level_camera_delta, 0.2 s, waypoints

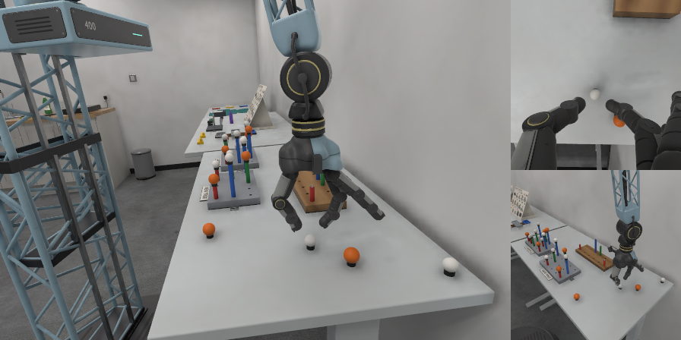R 89 294 531, 1 100 1, 100 -1 7, 35, tips 0 -30 176, 30 124 157, 0 28 178, -30 125 157. Camera 364, -3 32 95, 100 8 0

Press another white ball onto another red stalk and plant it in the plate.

R499508500500500500498t500502499i500499500m500498500r500500500
